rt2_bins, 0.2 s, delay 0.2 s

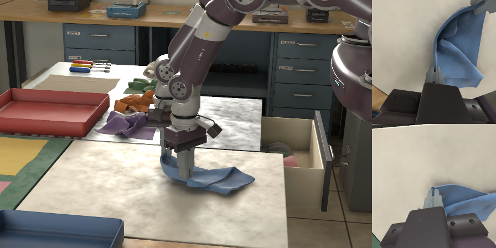R 555 -98 848, 0 1 -100, -99 -11 0, 4. L 486 38 851, -2 -3 -100, -68 -73 3, 3. Base. Camera 329 1336 1456, 11 -93 -34, -99 -13 2

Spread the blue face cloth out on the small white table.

0 120 131 147 127 129 124 255 128 136 147 130 127 104 255 128 128 128
